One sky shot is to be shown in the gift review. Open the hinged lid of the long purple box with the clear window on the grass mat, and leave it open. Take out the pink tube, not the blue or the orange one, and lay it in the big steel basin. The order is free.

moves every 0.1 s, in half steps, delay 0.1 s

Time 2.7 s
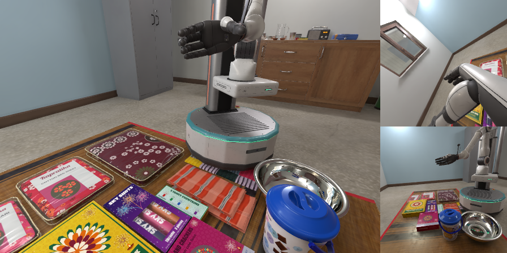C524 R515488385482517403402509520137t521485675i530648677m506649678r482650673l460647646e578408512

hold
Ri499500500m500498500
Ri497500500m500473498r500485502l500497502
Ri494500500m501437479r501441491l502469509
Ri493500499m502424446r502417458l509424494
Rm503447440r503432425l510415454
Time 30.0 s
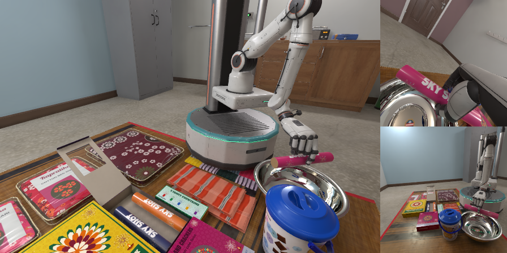C524 R631612411506596471522471407025t521534676i521595678m509564589r485560579l469559572e615457458

hold
hold
R499520496504500501500
R498546494509500501500
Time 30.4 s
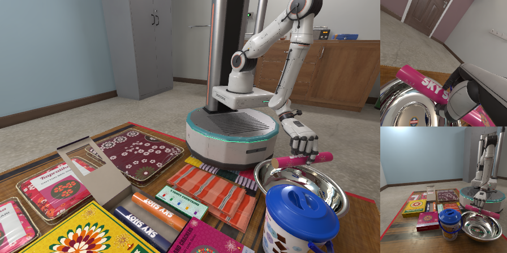C524 R633613413507596473523472407025t521534676i521595678m509564589r485560579l469559572e616457458

R497568490513500500500
R498578488515500500500
R496584489515500501500
R496584489513500502500
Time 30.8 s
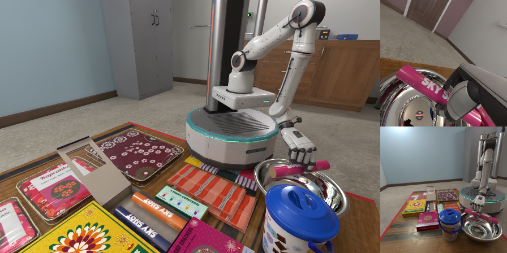C524 R632627411506598482523481404025t521534676i521595678m509564589r485560579l469559572e617468450

R497578490511502501500
R499568496506502500500
R500556500
R500548500500500500500
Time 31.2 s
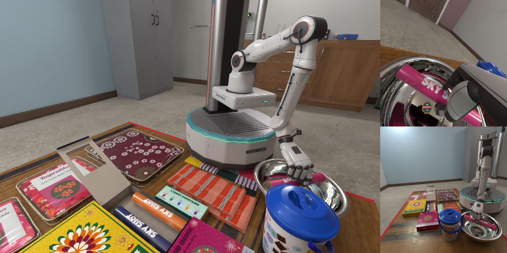C524 R632645410505599490522490403025t521534676i521595678m509564589r485560579l469559572e617482443

R500534500
R500522500
R500514500
R500512500
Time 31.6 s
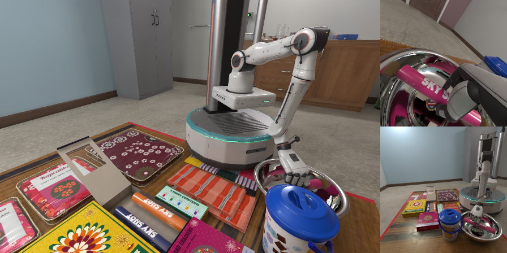C524 R632654409505599491522490403025t521534676i521595678m509564589r485560579l469559572e619491440

R500508500
hold
hold
R498500501t502516497i502486497
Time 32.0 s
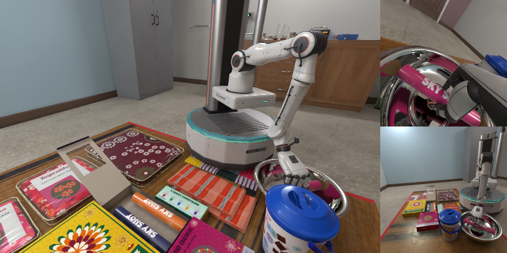C524 R632656409505599490522490403025t521534676i521595678m509564589r485560579l469559572e619493440

R498504501t501505499i501495499
Rt500499500i500501500
Rt500498500i500501500
R500500500t500498500i500501500
R500494500t500497500i500501500
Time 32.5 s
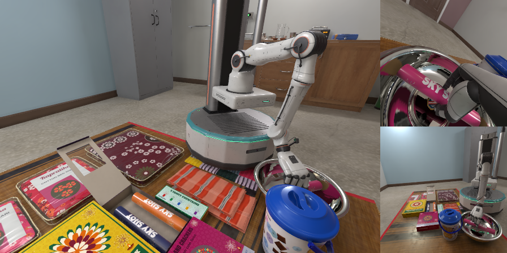C524 R632656409505599490522489403027t521533676i521598678m509564589r485560579l469559572e619494439

R500476500t500495500i500506500m500499503r500499502l500499502
R500454500t500490500i500514499m500499508r501496504l500500504
R500428500498500501500t500485500i500517500m500499508r500498508l501497507
R501406502496500501500t500483500i500517500m499500509r500499506l501499504
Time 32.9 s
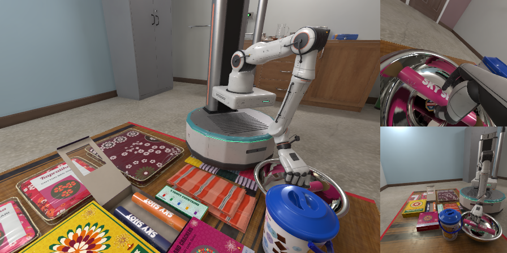C524 R632651410505599490522489403036t521527676i521605678m509563592r486558582l468559574e618488441

R499396504491500499500t500482500i500516500m499499508r500500504l501498506
R499392509487500498500t500483500i500516500m500499507r500500503l501498504
R497394511482500497500t500483500i500516500r500500503l501498504
R497398511480500498500t500483500i500511501r500500503l501500502
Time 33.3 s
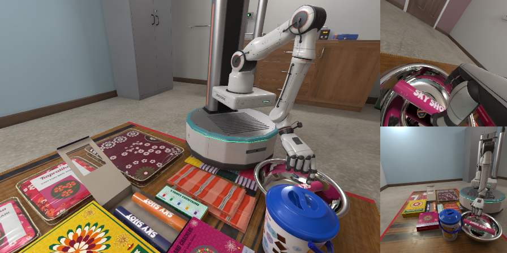C524 R632629410505599484522483404070t521504676i521628678m509562604r486557589l469556582e616469449

R497414511482500497500t500485499i500515498r500500503l500500502
R499432509487500498500r500500503
R499462504491500499500
hold
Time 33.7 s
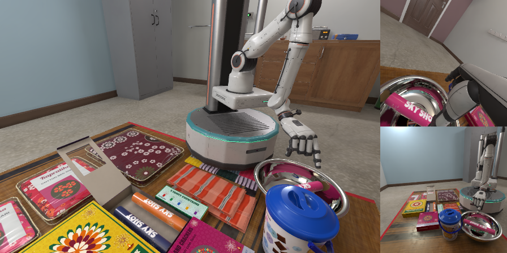C524 R631610412507595471521470407099t521484675i521647677m509562605r486557593l469555585e614456459

R500500500500500500500l501500500
hold
hold
hold
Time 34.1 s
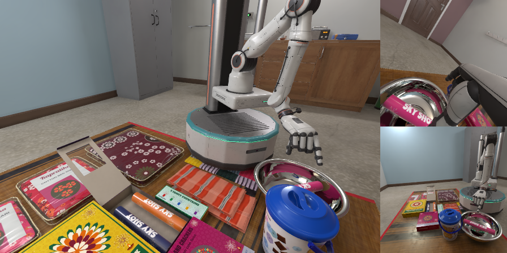C524 R631608412507595470521469407100t521484675i521649676m509562605r486557594l470555585e614455460

hold
hold
hold
hold
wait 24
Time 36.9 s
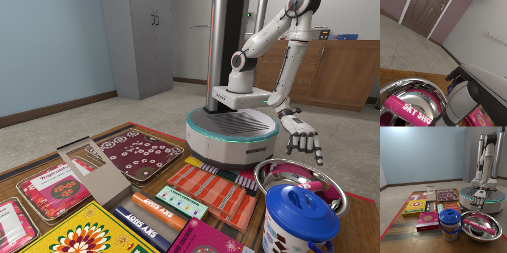C524 R631608412507595470521469407100t521484675i521649676m509562605r486557594l470555585e614455460

hold
hold
hold
hold
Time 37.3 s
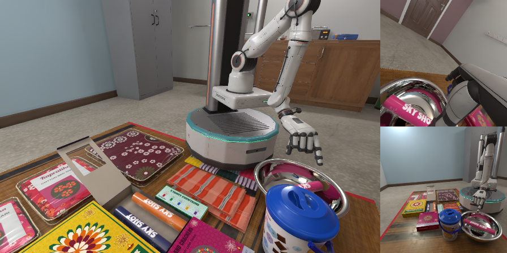C524 R631608412507595470521469407100t521484675i521649676m509562605r486557594l470555585e614455460

hold
hold
hold
hold
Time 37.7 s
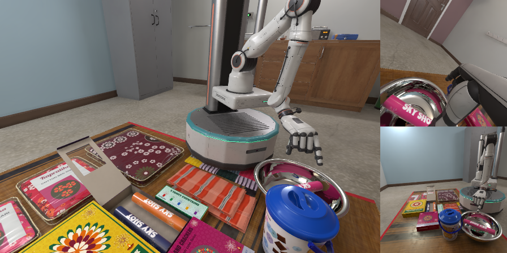C524 R631608412507595470521469407100t521484675i521649676m509562605r486557594l470555585e614455460

hold
hold
hold
hold
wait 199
done
